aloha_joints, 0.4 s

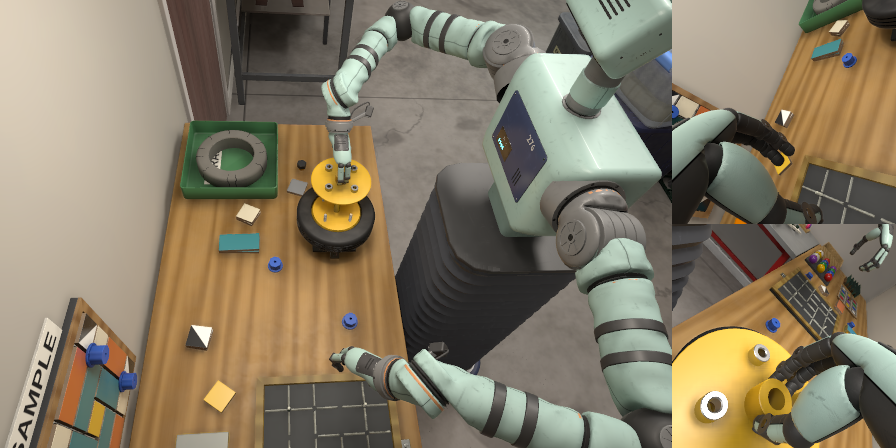R joints 55 61 -65 110 115 -61 -24, 386 -134 1049, -1 -1 -100, 0 100 -1, 25, tips 13 20 105, 21 59 105, 5 58 105. L joints 9 89 -18 113 106 -53 3, 400 376 1103, -1 0 -100, -83 56 1, 47, tips 13 -9 105, 20 -69 106, 6 -69 105. Torso joints 408. Base. Camera 522 587 1898, -11 -55 -83, -99 6 9
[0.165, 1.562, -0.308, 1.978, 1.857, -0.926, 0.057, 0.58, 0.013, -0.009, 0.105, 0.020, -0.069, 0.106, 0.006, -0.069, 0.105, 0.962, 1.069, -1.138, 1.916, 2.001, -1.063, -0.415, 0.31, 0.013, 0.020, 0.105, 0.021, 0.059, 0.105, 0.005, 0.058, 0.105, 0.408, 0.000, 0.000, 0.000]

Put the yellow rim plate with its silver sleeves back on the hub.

[0.161, 1.564, -0.306, 1.981, 1.857, -0.923, 0.057, 0.58, 0.013, -0.010, 0.105, 0.020, -0.068, 0.106, 0.005, -0.068, 0.105, 1.014, 0.932, -1.172, 1.862, 1.916, -1.049, -0.323, 0.13, 0.016, 0.041, 0.098, 0.019, 0.047, 0.102, 0.005, 0.049, 0.102, 0.408, 0.000, 0.000, 0.000]
